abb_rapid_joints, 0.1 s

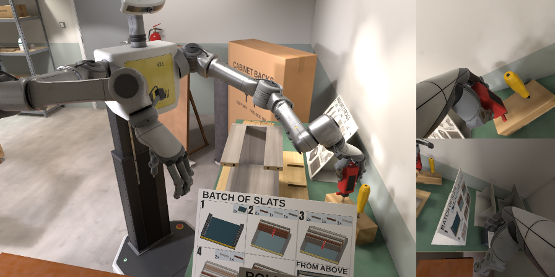R joints 79 76 -67 114 81 -71 49, 651 -288 1108, -18 0 -98, 97 17 -17, 79, tips 11 3 134, 24 99 136, 7 98 136, -11 100 132. L joints 67 30 -63 55 34 -91 95, 829 313 912, -5 9 -100, -51 -86 -5, 35, tips 15 -26 133, 29 -77 136, 9 -78 136, -12 -68 131. Torso joints 859. Base. Camera 1158 -597 1509, -68 58 -45, 66 75 -3
T_ROB_R: MoveAbsJ [78.9,75.8,-67.1,113.8,81.0,-70.6,49.4], vmax, fine, tool0;
T_ROB_R: g_MoveTo 79.1;
T_ROB_R: Set_thumb [10.9,3.4,133.8];
T_ROB_R: Set_index [24.5,99.0,135.7];
T_ROB_R: Set_middle [6.7,98.5,135.7];
T_ROB_R: Set_ring [-10.8,100.0,131.8];
T_ROB_L: MoveAbsJ [66.6,30.5,-62.7,54.9,33.6,-91.1,94.7], vmax, fine, tool0;
T_ROB_L: g_MoveTo 35.0;
T_ROB_L: Set_thumb [14.6,-26.1,133.2];
T_ROB_L: Set_index [29.3,-76.7,136.0];
T_ROB_L: Set_middle [8.5,-77.9,136.1];
T_ROB_L: Set_ring [-11.5,-68.3,131.0];
Set_torso [858.7];
Set_base [0.0,0.0,0.0];

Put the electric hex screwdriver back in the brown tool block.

T_ROB_R: g_MoveTo 78.9;
T_ROB_R: Set_thumb [11.2,3.2,133.8];
T_ROB_R: Set_index [24.5,98.9,135.7];
T_ROB_R: Set_middle [6.8,98.4,135.6];
T_ROB_R: Set_ring [-10.9,100.6,131.8];
T_ROB_L: MoveAbsJ [66.4,30.4,-62.8,54.8,33.4,-90.8,94.9], vmax, fine, tool0;
T_ROB_L: g_MoveTo 20.0;
T_ROB_L: Set_thumb [14.6,-76.1,108.2];
T_ROB_L: Set_index [22.3,-44.9,124.0];
T_ROB_L: Set_middle [6.8,-58.8,129.5];
T_ROB_L: Set_ring [-11.5,-62.2,129.0];
